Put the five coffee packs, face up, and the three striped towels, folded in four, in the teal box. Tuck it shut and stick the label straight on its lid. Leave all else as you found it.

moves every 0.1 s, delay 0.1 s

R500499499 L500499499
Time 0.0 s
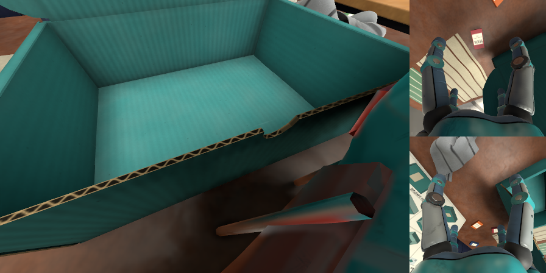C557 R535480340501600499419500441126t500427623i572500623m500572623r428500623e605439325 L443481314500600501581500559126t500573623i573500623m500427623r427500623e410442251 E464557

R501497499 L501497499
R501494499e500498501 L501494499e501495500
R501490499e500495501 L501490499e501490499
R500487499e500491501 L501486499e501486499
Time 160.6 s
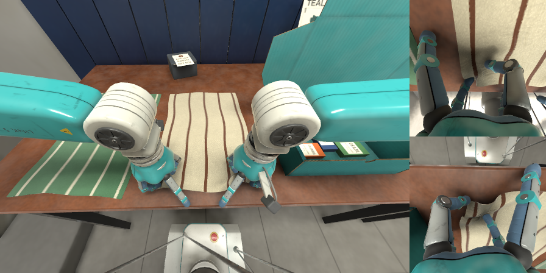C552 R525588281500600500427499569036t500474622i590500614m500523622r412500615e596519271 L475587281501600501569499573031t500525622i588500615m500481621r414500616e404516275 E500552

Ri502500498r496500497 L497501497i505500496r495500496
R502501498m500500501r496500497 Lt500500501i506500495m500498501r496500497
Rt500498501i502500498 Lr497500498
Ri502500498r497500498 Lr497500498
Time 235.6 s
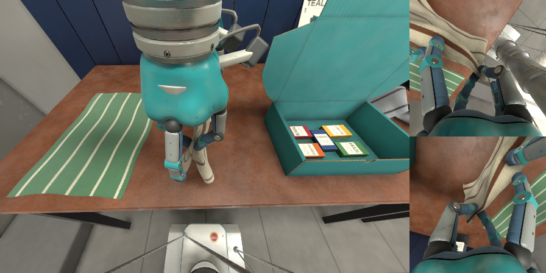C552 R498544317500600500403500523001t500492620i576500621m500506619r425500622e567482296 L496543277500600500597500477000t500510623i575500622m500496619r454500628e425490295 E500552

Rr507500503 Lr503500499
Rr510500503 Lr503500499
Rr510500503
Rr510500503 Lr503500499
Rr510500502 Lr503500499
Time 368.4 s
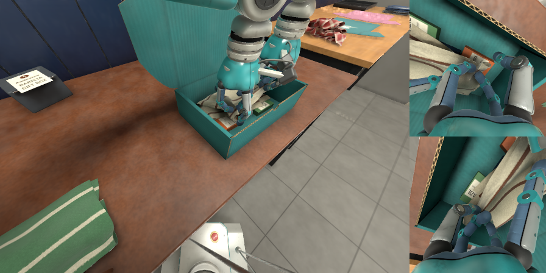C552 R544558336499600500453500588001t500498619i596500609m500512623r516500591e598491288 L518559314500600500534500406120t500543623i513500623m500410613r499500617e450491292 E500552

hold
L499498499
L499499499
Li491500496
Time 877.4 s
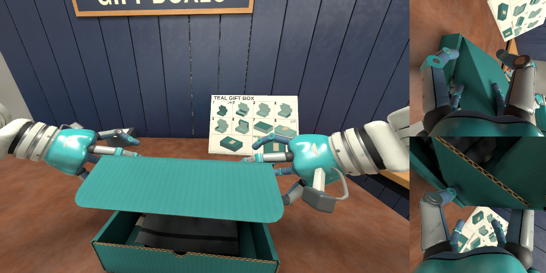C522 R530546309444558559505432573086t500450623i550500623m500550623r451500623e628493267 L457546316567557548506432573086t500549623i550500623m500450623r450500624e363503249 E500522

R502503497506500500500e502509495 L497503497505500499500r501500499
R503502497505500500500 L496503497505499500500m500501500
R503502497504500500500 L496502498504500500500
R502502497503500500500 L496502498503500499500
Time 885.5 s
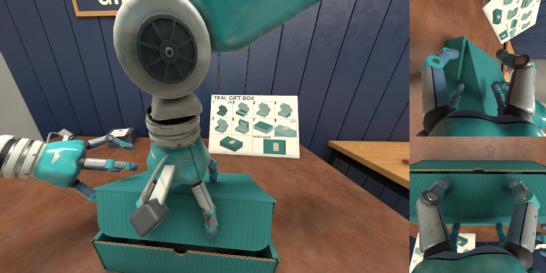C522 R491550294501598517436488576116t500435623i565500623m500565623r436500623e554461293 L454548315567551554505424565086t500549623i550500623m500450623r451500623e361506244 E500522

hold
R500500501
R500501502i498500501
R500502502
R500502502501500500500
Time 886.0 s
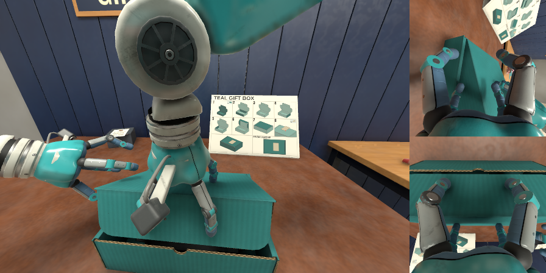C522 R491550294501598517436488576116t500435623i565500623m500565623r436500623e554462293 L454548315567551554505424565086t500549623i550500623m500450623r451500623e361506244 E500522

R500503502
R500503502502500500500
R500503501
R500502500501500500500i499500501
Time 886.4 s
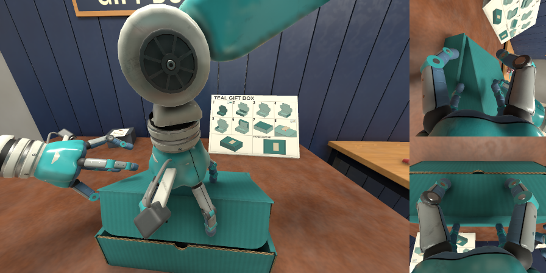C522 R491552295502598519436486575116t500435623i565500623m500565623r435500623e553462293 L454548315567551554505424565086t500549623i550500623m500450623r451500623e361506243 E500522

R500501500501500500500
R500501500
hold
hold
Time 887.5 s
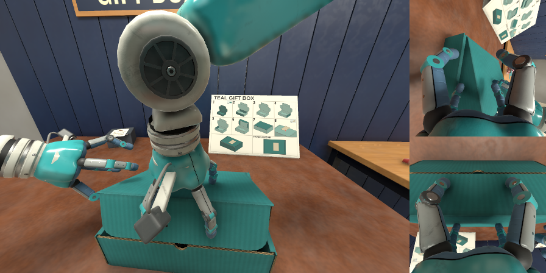C522 R491552295502598520436485575115t500434623i566500623m500563622r437500622e553462293 L454548315567551554505424565086t500549623i550500623m500450623r451500623e361506243 E500522

Rt500508501m500489502r511500502
Rr510500501
Rt500505500m500490501r510500501
Rt500505500m500490501r510500501
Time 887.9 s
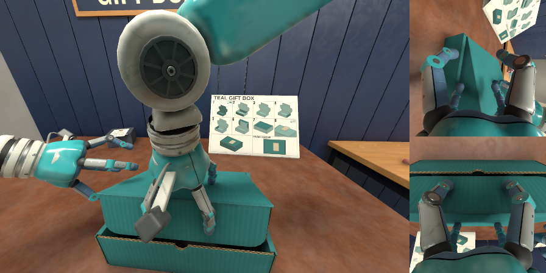C522 R491552295502598521436485575107t500439624i561500624m500560623r440500623e553462293 L454548315567551554505424565086t500549623i550500623m500450623r451500623e361506243 E500522

Rt500505500i493500500m500490501r510500501
Rt500506500m500489501r510500501
Ri493500500r511500501
Rt500506501m500488501r511500501
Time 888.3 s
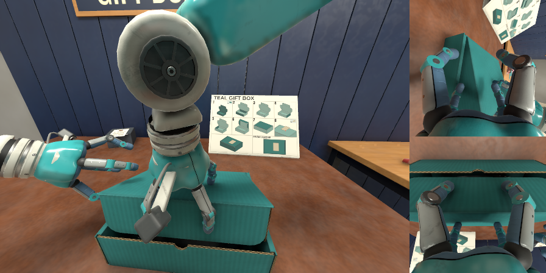C522 R491552295502598521436485575103t500442623i559500624m500558623r442500623e553462293 L454548315567551554505424565086t500549623i550500623m500450623r451500623e361506243 E500522

Rt500507500i492500500m500487500r513500500
Rt500508500i490500500m499485500r515500500
Rt500509500i489500500m499484500r516500500
Rt500510500i487500500m499483500r517500500
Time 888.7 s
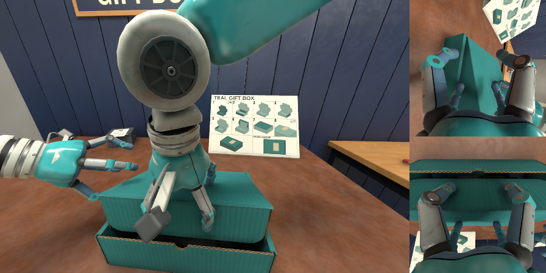C522 R491552295502598521436485575096t500445623i555500624m500554623r446500623e553462293 L454548315567551554505424565086t500549623i550500623m500450623r451500623e361506243 E500522

Rt500510500m499485500
Rt500506500i493500500m499490500r510500500
Rt500503500i497500500m499494500r506500500
Rt500502500i499500500m499496500r504500500
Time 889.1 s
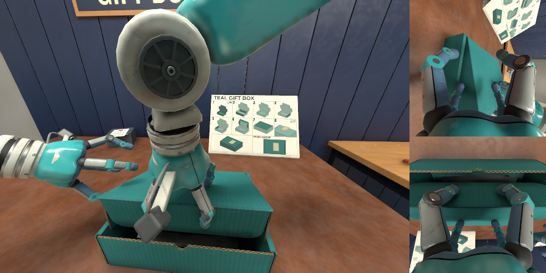C522 R491552295502598522436484575088t500448624i551500624m500550624r450500623e553462293 L454548315567551554505424565086t500549623i550500623m500450623r451500623e361506243 E500522

R500501498499500500500t500501500i501500500m499497500r502500500
Rt500501500m499498500
R500502498500500500500t500501500i501500500m499499500r501500500
R500503498501500500500t500501500i501500499
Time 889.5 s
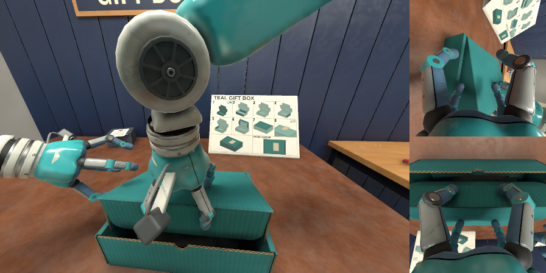C522 R491552295502598522436484575090t500447623i553500624m500550623r450500623e553462293 L454548315567551554505424565086t500549623i550500623m500450623r451500623e361506243 E500522

R501503498m499500500r501500500e496499499
R501503498501500499500t500501500r501500500
R501504498502500499500r500500501
R500505498502500500500
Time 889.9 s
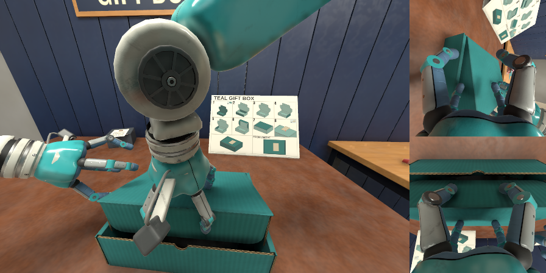C522 R491554295502597525436482575091t500446623i555500623m500551623r449500623e550462292 L454548315567551554505424565086t500549623i550500623m500450623r451500623e361506244 E500522

R500504499502499500500m500499500
R501504499502499500500t500501500m499500500r501500500
R501503499502500500500
R500502499
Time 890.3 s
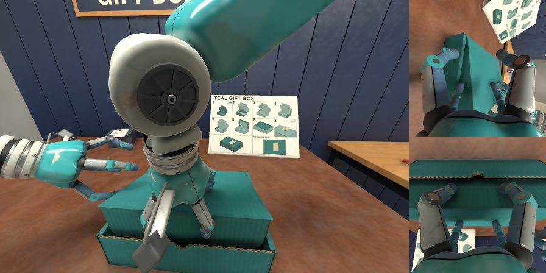C522 R491555294502596529436479574093t500446623i555500623m500552623r447500624e549462292 L454549315567551554505424565086t500549623i550500623m500450623r451500623e361506243 E500522

hold
R501501500500500500500t500501500
hold
hold
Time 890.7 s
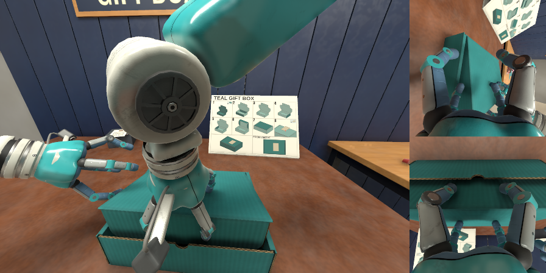C522 R491556294502595530436479574094t500446623i555500623m500552623r447500623e549463292 L454548315567551554505424565086t500549623i550500623m500450623r451500623e361506243 E500522

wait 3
R500500499i500500501r501500500
Rt500499500i501500500m500501500r499500500
R500500498t500498500i502500500m500502500r498500500
R500500497499499500500t500497500i503500500m500503500r497500500
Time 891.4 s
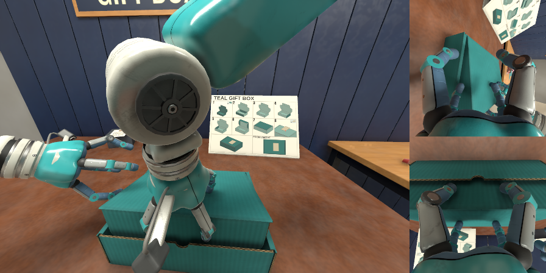C522 R491556294502595530436479574096t500444623i556500623m500554623r445500623e549463292 L454548315567551554505424565086t500549623i550500623m500450623r451500623e361506243 E500522

R501500497498499500500t500496500i504500500m500504500r496500500
R501500497497500500500t500494500i506500500m500508500r493500500
R500500497497500500500i504500500m500508500r493500500
R499500497497500500500t500498500i502500500m500507500r494500500
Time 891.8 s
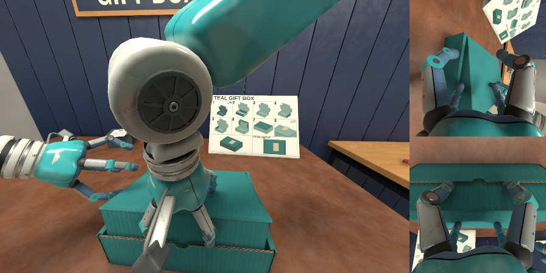C522 R491556292502596527435481574110t500438623i562500623m500561623r439500623e549463292 L454548315567551554505424565086t500549623i550500623m500450623r451500623e361506243 E500522

R499499497496500500500
R500499498495499500500
R500500498495500500500
R500501498496500501500m500499500r501500500
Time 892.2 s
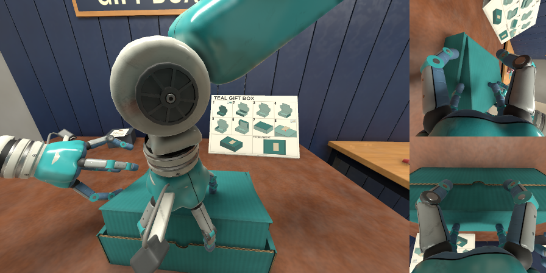C522 R491556292502598520435486575114t500438623i562500623m500566623r435500623e551464292 L454548315567551554505424565086t500549623i550500623m500450623r451500623e361506243 E500522

R500501499496500501500m500498500
R501501499495500500500m500497500r503500500
R500501498495500500500m500497501
R500501498496500500500m500496501r503500500
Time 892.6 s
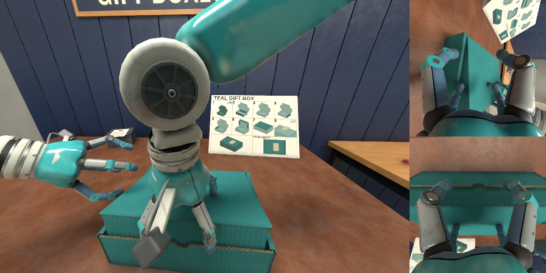C522 R491557291502599514435490576114t500438623i562500623m500565622r436500623e553466293 L454549315567551554505424565086t500549623i550500623m500450623r451500623e361506243 E500522

R500501498496500501500m500495501r504500500
R500502499495500501500 L500498499
R500502499495500500500m500494501r504500501
R500502499496500500500
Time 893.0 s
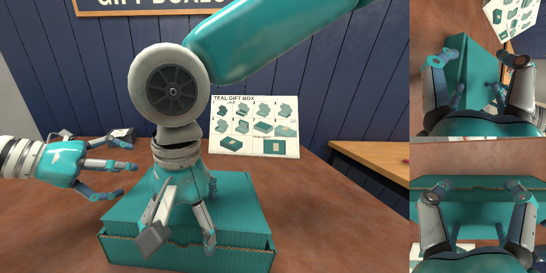C522 R491558291501600508435495576112t500438623i562500623m500563623r438500622e554468294 L454548315567551554505424565086t500549623i550500623m500450623r451500623e361506243 E500522

R500502499496500500500r503500501
R500502499496500500500m500495501
R501502499495500500500
R501502499495500501500
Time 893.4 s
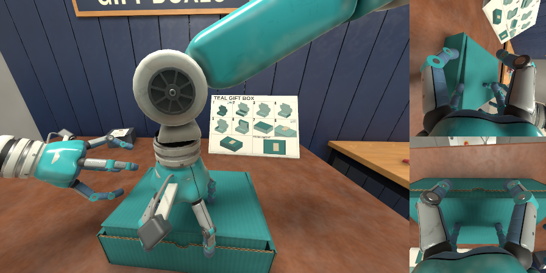C522 R491559291500600501435499576110t500438623i562500623m500562623r439500623e555470294 L454548315567551554505424565086t500549623i550500623m500450623r451500623e361506243 E500522

R500502499496500501500
R500502499497500500500
R500501499497500500500
R500501499r501500501
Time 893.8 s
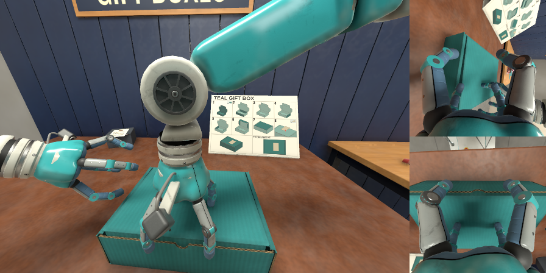C522 R491560291500600496435502576108t500438623i562500623m500560623r439500623e557472294 L454548315567551554505424565086t500549623i550500623m500450623r451500623e361506243 E500522

Rr500500501
Rm500499501
R500500499499500500500
Rm500501500
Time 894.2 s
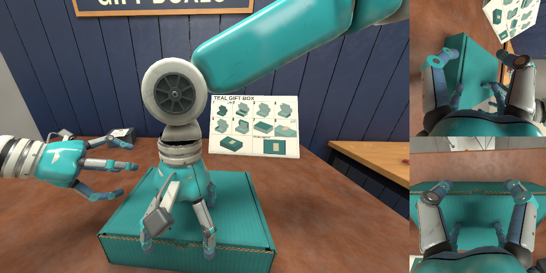C522 R491560290500600496435503576108t500438623i562500623m500559624r439500624e557473294 L454548315567551554505424565086t500549623i550500623m500450623r451500623e361506243 E500522

hold
Rr500500499
Rm500501499
Rm500502499
R500500500r499500500
R500500500
Rm500501500
R501501500
hold
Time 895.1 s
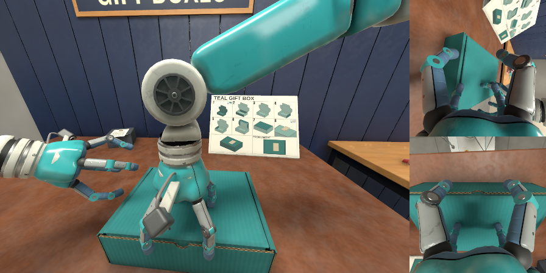C522 R491560290500600495435503576110t500438623i562500623m500562623r439500623e557473294 L454548315567551554505424565086t500549623i550500623m500450623r451500623e361506243 E500522

R500500500500500500500r499500500
hold
hold
R501498500r499500500
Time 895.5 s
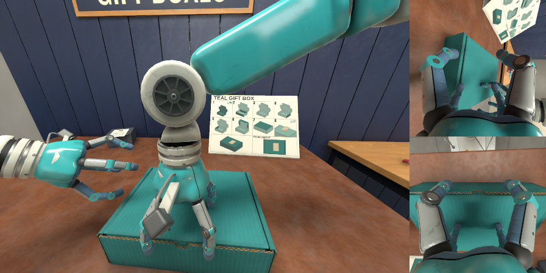C522 R491561290500600495435504576110t500438623i562500623m500562623r439500623e556473294 L454548315567551554505424565086t500549623i550500623m500450623r451500623e361506243 E500522

R501497500
R500495499
R499494499
R500493499
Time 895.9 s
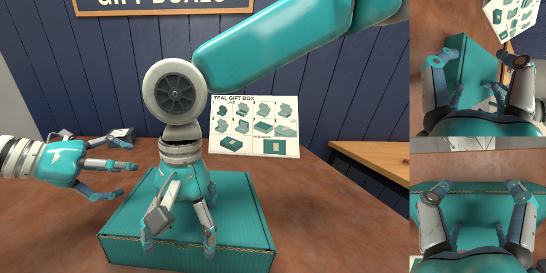C522 R491560290500600495435504576110t500438623i562500623m500562623r438500623e557473294 L454548315567551554505424565086t500549623i550500623m500450623r451500623e361506243 E500522

R500492499
R500492499
R500492499
R500492499
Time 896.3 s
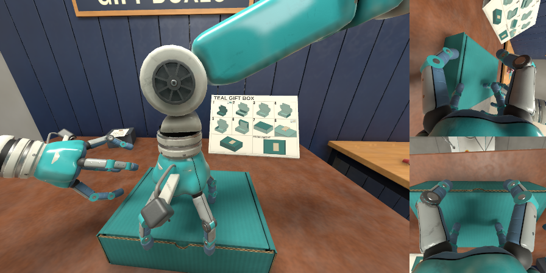C522 R491557290500600495435503576110t500438623i562500623m500562623r438500623e558471294 L454548315567551554505424565086t500549623i550500623m500450623r451500623e361506243 E500522

R500492500
R500493500e498492499
R500493499e498492499
R500492499e502497500
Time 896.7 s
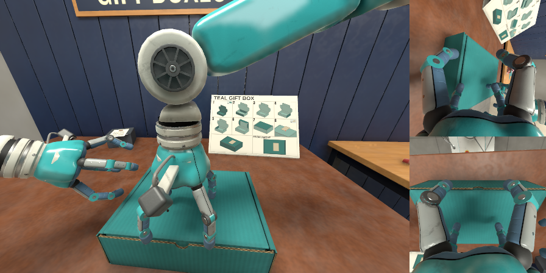C522 R491554291500600495435504576110t500438623i562500623m500562623r438500623e557467294 L454548315567551554505424565086t500549623i550500623m500450623r451500623e361506243 E500522

R500492499e502497500
R500494499
R500494499
R500495499
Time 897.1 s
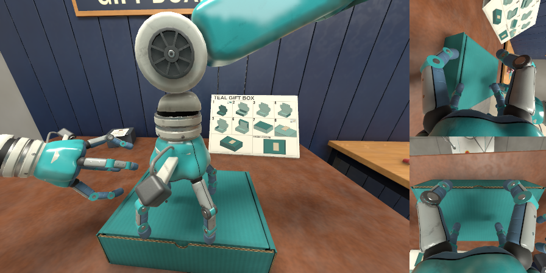C522 R491551291500600495435503576110t500438623i562500623m500562623r438500623e558466294 L454548315567551554505424565086t500549623i550500623m500450623r451500623e361506243 E500522

R500496499
hold
hold
hold
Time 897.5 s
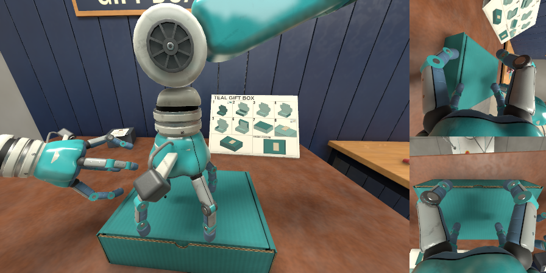C522 R491550290500600495435504576110t500438623i562500623m500562623r438500623e558466294 L454548315567551554505424565086t500549623i550500623m500450623r451500623e361506243 E500522

R503496501t500508500i492500500m500491500r508500500 L496495500500499500500
R507494503501500501500t500512500i488500500m500487500r512500500 L492491501501498501500
R511492504502500501500i488500500m500488500r511500500 L488488501502497501500
R514491505502499501500t500506500i488500500m500488500r511500500 L484485502502496501500
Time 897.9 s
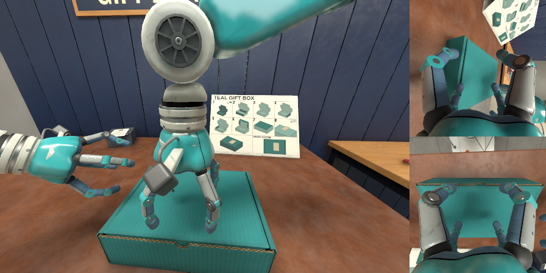C522 R494548292499600497435502576089t500449623i552500623m500551623r448500623e561464294 L451545316565551556504424564086t500549623i550500623m500450623r451500623e360504242 E500522

R518489508502499501500t500504500i488500500m500488500r512500500 L478485504503495502500
R521489510503500502500t500504500i488500500m500488500r512500500 L474488506503493503500
R523490510503500502500t500506500i488500500m500488500r512500500 L473493507504491504500
R524491510503499502500t500508500i493500500m500495500r510500500 L472498509505490504500
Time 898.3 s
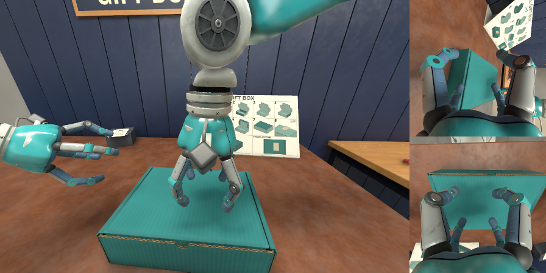C522 R503544296496600501435497576070t500454623i538500623m500538623r461500623e572460294 L440541319557550565500421561086t500549623i550500623m500450623r451500623e357499236 E500522

R524492510503499502500t500511500i495500500m500495500r505500500 L472500511506490504500
R523492510503500502500t500512500i496500500m500496500r504500500 L473501512506489504500e502517485
R522492510503500502500t500505499i489500498m500489498r510500498 L474502514506488505500e504523486
R522493509502499502500t500503500i498500500m500498500r502500500 L475503515506487505500
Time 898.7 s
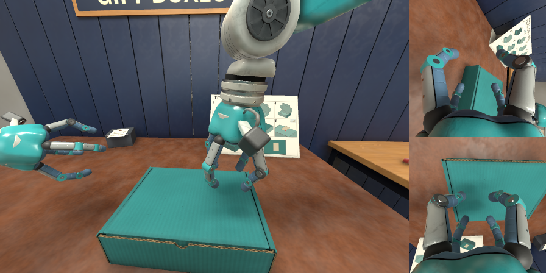C522 R513541301493600505434491575051t500466623i531500623m500531623r469500623e584458292 L427542325541547578496416553086t500549623i550500623m500450623r451500623e357506230 E500522

R521494509502499501500t500507498i492500498m500493498r508500498 L476504515506487505500
R519494509503500501500t500502500i503500501m500503501r497500501e518495494 L478505516506487505500
R518495508503500501500e518493493 L479506516506487505500
R517495507502499502500 L480507516506488505500
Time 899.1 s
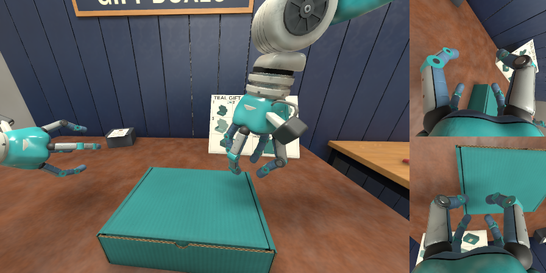C522 R522539306491599509434487574047t500469623i530500623m500530623r470500623e593456289 L417544332522542588493411544086t500549623i550500623m500450623r451500623e361517227 E500522

R516496507502499502500i502500500r498500500 L481509517506488505500
R516496507502500501500 L483510517507487505500
R515497506502500501500 L484511517507487505500
R514497506502500501500 L484512517506487505500
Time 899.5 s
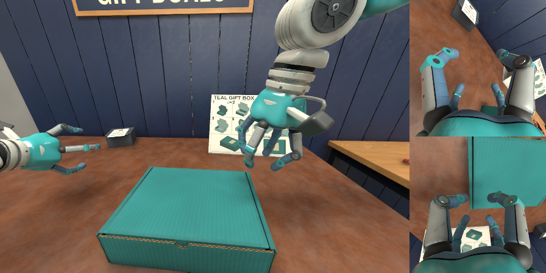C522 R529538309488599512434483573050t500468623i531500623m500531623r469500623e600455286 L408549340501534594492406534086t500549623i550500623m500450623r451500623e370530228 E500522

R513497506502500501500 L484512518506487505500
R513498505 L486513518506488504500
R511498504501499501500 L488514516505489504500
R509498504501499501500 L490512513505490504500e529520506
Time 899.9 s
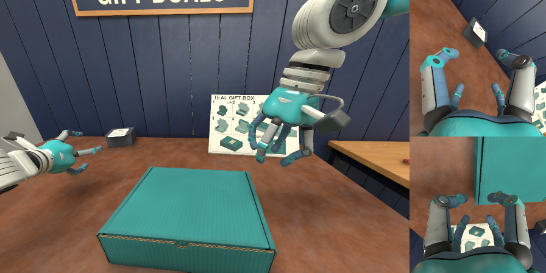C522 R535537312487598514434481572050t500468623i532500623m500531623r468500623e606455283 L401555348482526595493403525086t500549623i550500623m500450623r451500623e382540231 E500522

R507499503501500501500 L492508510504493503500e524515504
R505499502 L495506506502495502500
R502499500501500500500 L497503503501497501500
hold
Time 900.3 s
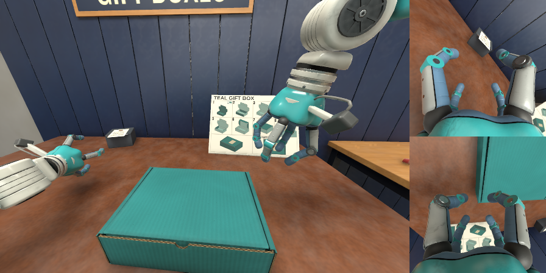C522 R537538313486598515434479572050t500468623i532500623m500531623r468500623e608456282 L399558352473521594494402521086t500549623i550500623m500450623r451500623e390545232 E500522

R500498499 L500498499
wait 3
L500499499
hold
R500499499
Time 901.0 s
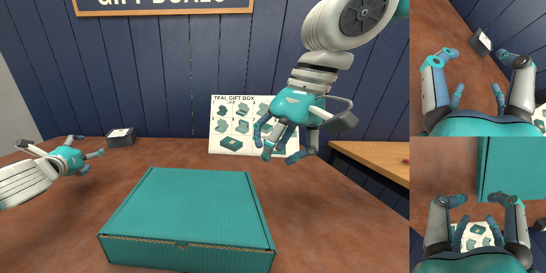C522 R537538313486598515434479572050t500468623i532500623m500531623r468500623e608456282 L399558352473521594494402520086t500549623i550500623m500450623r451500623e390545232 E500522

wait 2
Lt500502500i502500500m500499500r497500500
Lt500507501i514500500m500493501r485500500
Lt500514501i527500497m500485501r472500496
Lt500517500i537500489m500480500r466500491
Lt500515499i531500486m500484499r473500490
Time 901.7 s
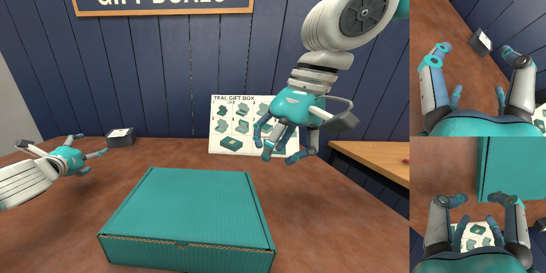C522 R537538313486598515434479572050t500468623i532500623m500531623r468500623e608456282 L399558352473521594494402520113t500563624i576500621m500436624r425500621e390545232 E500522

Li518500489r482500490
Lt500505499i510500493r490500493
Lr492500494
hold
